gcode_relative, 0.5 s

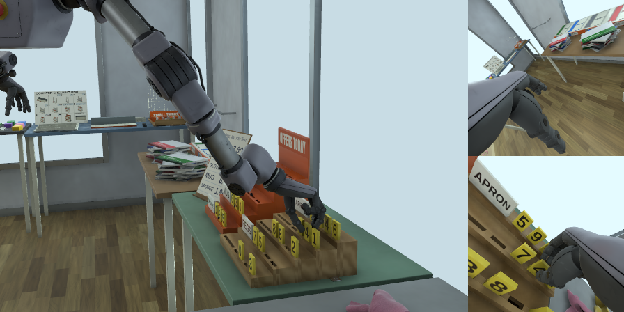R 127 -739 114, -9 -27 -96, 50 -84 19, 20, tips 15 29 125, 22 64 125, 5 64 126, -11 40 66, -27 38 60. L 593 425 346, 0 0 -100, -100 0 0, 96, tips 15 12 123, 26 -105 124, 5 -106 125, -16 -106 122, -40 -102 103. Base. Camera -1168 -868 547, 95 24 -19, 24 -97 -2

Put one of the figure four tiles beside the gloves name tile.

T1 G91 G1 X-0.3 Y0.3 Z-4.1 A0.0 B0.0 C0.0 S13.3
T1 M100 (thumb) -0.2 5.2 0.8
T1 M100 (index) -0.3 -4.2 0.1
T1 M100 (middle) 0.0 -5.3 0.2
